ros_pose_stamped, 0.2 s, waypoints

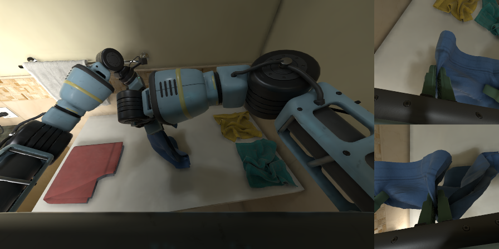R 496 114 1054, 58 -10 -81, -76 -40 -50, 6. L 624 157 1086, 19 -51 -84, -92 -40 3, 6. Base. Head 0 46. Camera 129 0 1416, 70 0 -72, 0 -100 0
right_pose: {position: {x: 0.4958, y: 0.1140, z: 1.0539}, orientation: {x: -0.788, y: 0.531, z: -0.284, w: 0.128}}
right_gripper: {position: 0.0062}
left_pose: {position: {x: 0.6239, y: 0.1572, z: 1.0858}, orientation: {x: 0.803, y: -0.523, z: 0.229, w: 0.171}}
left_gripper: {position: 0.0055}
base: {forward: 0.0000, left: 0.0000, turn_left: 0.000}
head: {pan: -0.001, tilt: 0.801}

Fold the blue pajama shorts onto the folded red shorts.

right_pose: {position: {x: 0.4967, y: 0.1051, z: 1.0648}, orientation: {x: -0.785, y: 0.532, z: -0.290, w: 0.126}}
right_gripper: {position: 0.0042}
left_pose: {position: {x: 0.6249, y: 0.1482, z: 1.0978}, orientation: {x: 0.800, y: -0.527, z: 0.232, w: 0.169}}
left_gripper: {position: 0.0071}
base: {forward: 0.0001, left: 0.0002, turn_left: 0.000}
head: {pan: -0.001, tilt: 0.802}
